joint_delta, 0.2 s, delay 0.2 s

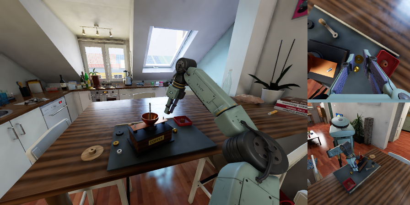R joints 37 111 -59 69 -73 106 -15, 791 61 124, 17 29 -94, 85 -52 0, 22. Torso joints 600. Base. Head 13 19. Camera 247 21 352, 92 21 -32, 22 -97 0

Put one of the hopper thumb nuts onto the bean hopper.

R491529542473545556413491 B500500500
